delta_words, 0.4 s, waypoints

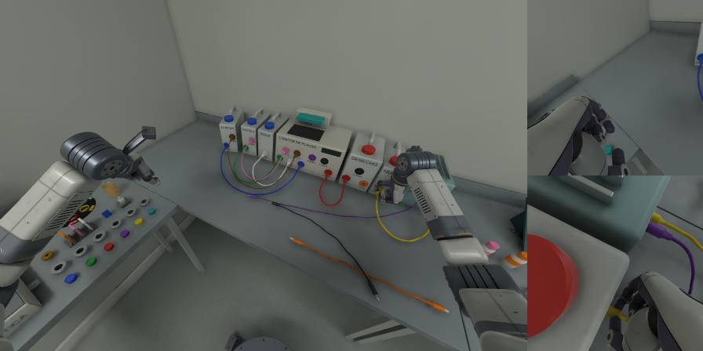R 458 540 483, -40 76 51, 70 61 -37, 0, tips 17 38 105, 18 61 108, 7 45 63, -10 43 56, -22 41 51. L -340 385 398, 21 96 20, 67 0 -74, 13, tips 17 -27 106, 17 -67 107, 7 -43 74, -10 -40 66, -21 -39 59. Base. Head 0 43. Camera 581, 0 68 73, 100 0 0

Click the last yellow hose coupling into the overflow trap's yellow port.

R right 4 away 8 tipnear 7 cw 3 tipright 11 open 1t506527478i508467474m500500500r500499500l501500500 L right 1 down 1 away 2 tipaway 0 open 1t499500500i500500500m500499500r500500500l500500499 B500500500
